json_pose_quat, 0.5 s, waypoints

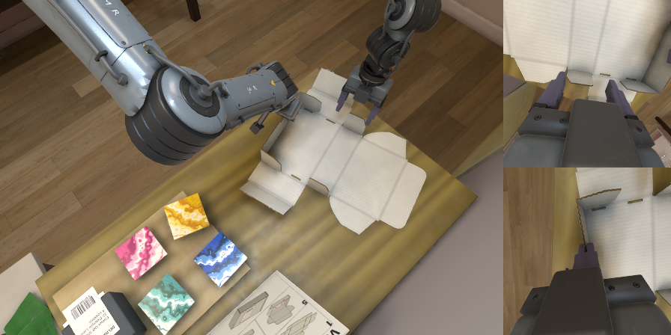R 316 24 61, 1 38 -93, 100 0 1, 3. L 481 100 96, 0 -16 -99, -100 0 0, 75. Base. Camera 525 -438 814, -25 33 -91, 84 53 -4
{"right": {"position": [0.316, 0.024, 0.061], "rotation": [0.131, -0.694, -0.694, -0.140], "gripper": 0.003}, "left": {"position": [0.481, 0.100, 0.096], "rotation": [0.057, 0.704, -0.706, 0.054], "gripper": 0.075}, "base": [0.000, 0.000, 0.000]}

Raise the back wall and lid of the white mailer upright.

{"right": {"position": [0.312, 0.022, 0.052], "rotation": [0.135, -0.696, -0.692, -0.137], "gripper": 0.000}, "left": {"position": [0.493, 0.112, 0.091], "rotation": [0.032, 0.705, -0.707, 0.029]}}
